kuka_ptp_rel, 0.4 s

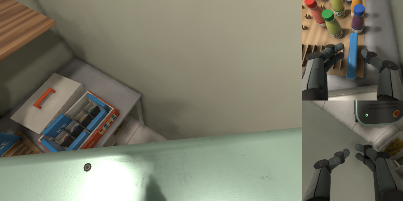R joints -43 0 109 1 -58 -90, 183 -238 694, 15 0 -99, -1 100 0, 12, tips 0 -15 146, 12 14 147, -12 14 147. L joints 7 55 64 19 -106 -153, 275 729 927, -56 39 -73, 62 79 -5, 37, tips 0 28 145, 12 -27 146, -12 -27 146. Torso joints 785. Base. Camera 113 -4 1526, 44 -4 -90, -10 -100 0

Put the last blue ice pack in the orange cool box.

R: GRIP(11.7)
L: PTP_REL {A1 1.99, A2 -3.01, A3 -4.46, A4 -3.63, A5 3.14, A6 -0.90}
L: GRIP(13.0)
L: SET_thumb({thumb_x 0.0, thumb_y -9.5, thumb_z -3.2})
L: SET_index({index_x 0.0, index_y 8.5, index_z -1.6})
L: SET_middle({middle_x 0.0, middle_y 7.2, middle_z -1.6})
